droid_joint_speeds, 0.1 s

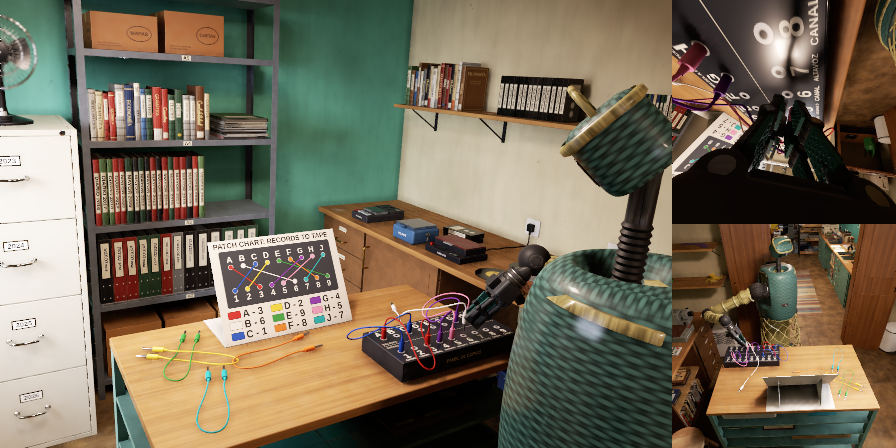R joints 146 117 44 133 -88 -72 -19, 508 -441 934, 46 45 -77, -69 72 1, 12. Torso joints 598. Camera -149 907 1575, 64 -72 -26, -74 -67 5

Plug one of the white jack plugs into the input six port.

[0.00, 0.00, 0.01, 0.00, 0.00, 0.00, 0.00, 1.00, -0.001]
